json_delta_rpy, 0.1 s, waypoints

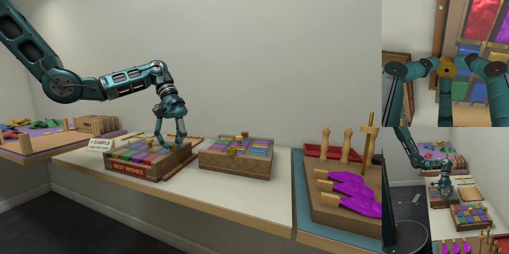R 370 -352 86, 1 0 -100, 41 91 0, 24, tips 0 -18 152, 19 11 152, -18 10 152. Base. Camera -111 -645 261, 88 42 -21, 42 -91 -4

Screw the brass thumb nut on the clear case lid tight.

{"arm": {"position": {"x": 0.8, "y": 1.6, "z": 0.4}, "rotation": {"roll": -0.2, "pitch": 0.4, "yaw": -16.4}, "grip": 0.07, "thumb": {"thumb_x": 0.0, "thumb_y": 12.1, "thumb_z": -5.1}, "index": {"index_x": -16.7, "index_y": -8.8, "index_z": -8.9}, "middle": {"middle_x": 16.5, "middle_y": -9.7, "middle_z": -8.9}}}
